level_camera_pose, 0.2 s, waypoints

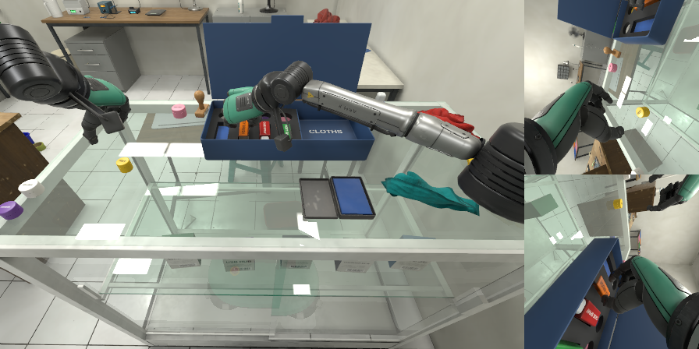R -49 345 518, 1 75 66, -100 4 -3, 18, tips 15 24 124, 15 70 126, 6 44 74, -10 40 66, -22 39 60. L -318 284 409, -47 87 17, -36 -1 -93, 35, tips 15 -12 125, 15 -81 125, 6 -43 74, -10 -40 66, -22 -39 60. Base. Head 0 44. Camera 414, 0 71 70, 100 0 0
R488586380501575566400504497018t500500500i500500500m500500500r500500500l500500500 L420571352453587517464499407035t500500500i500500500m500500500r500500500l500500500 B500500500 E500500

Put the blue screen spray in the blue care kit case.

R488582379501576566400504497018m500499500 L420571352453587517464499407036r500500501
